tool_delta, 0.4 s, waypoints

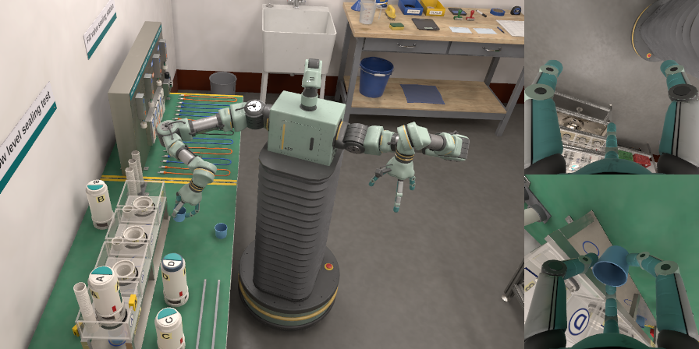R -274 1333 1388, -45 89 0, 46 23 -86, 46, tips 0 -31 146, 26 16 146, -28 15 146. L 506 1058 1232, 0 100 0, -81 0 58, 142, tips 0 82 147, 71 -41 147, -71 -41 147. Base. Camera 1447, 3 63 78, 100 -5 0

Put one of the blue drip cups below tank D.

R505506564500500503486t500504499i496496499m507496498 L500500500500500499500 B500500500
